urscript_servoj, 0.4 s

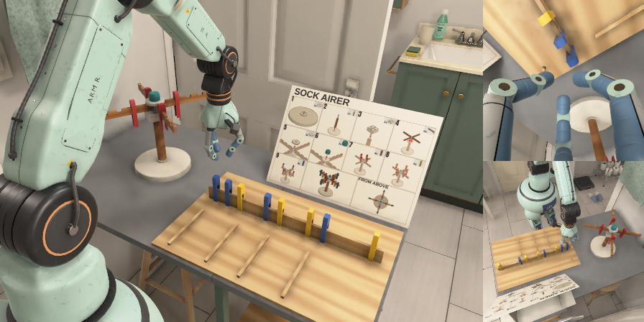R joints 21 29 102 3 44 -117, 469 -181 988, 2 1 -100, -6 100 0, 27, tips 0 -21 146, 18 11 146, -19 11 146. Torso joints 315. Base. Camera -402 -337 1540, 83 10 -55, 12 -99 0
servoj([0.3739, 0.5004, 1.7785, 0.0603, 0.7707, -2.0439])
rq_move(207)
set_thumb([0.000, -0.021, 0.146])
set_index([0.018, 0.011, 0.146])
set_middle([-0.019, 0.011, 0.146])
set_torso([0.315])
set_base([0.000, 0.000, 0.0000])

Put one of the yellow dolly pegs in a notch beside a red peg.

servoj([0.5027, 0.5611, 1.8431, 0.0600, 0.6654, -2.2233])
set_index([0.018, 0.010, 0.147])
set_base([0.000, 0.000, -0.0005])
